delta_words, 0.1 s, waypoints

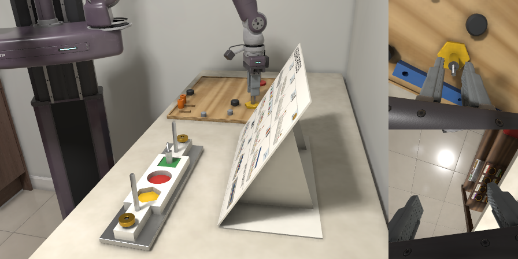R -490 154 745, 0 100 0, 98 0 22, 94. L 177 399 1139, 0 100 0, -13 0 99, 28. Base. Camera 465, -2 42 91, 100 6 0

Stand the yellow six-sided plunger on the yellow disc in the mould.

R near 1 L down 28 cw 1 B500500500
